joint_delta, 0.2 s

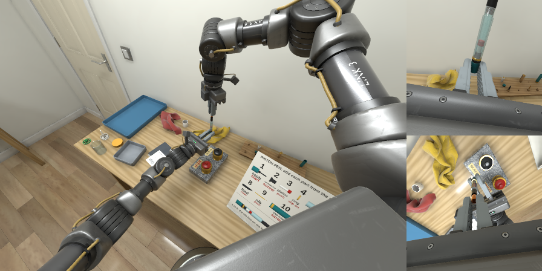R joints 113 22 -122 84 -70 23 51, 599 -239 325, 1 -1 -100, -99 -15 -1, 9. L joints 39 -7 -60 55 -8 12 -152, 598 -237 194, 43 -90 0, -90 -43 0, 12. Torso joints 875. Base. Head -20 48. Camera 125 -27 749, 63 -23 -74, -34 -94 0

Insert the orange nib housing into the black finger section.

R499500496503507499468492 L500500500499500500500488 B500500500
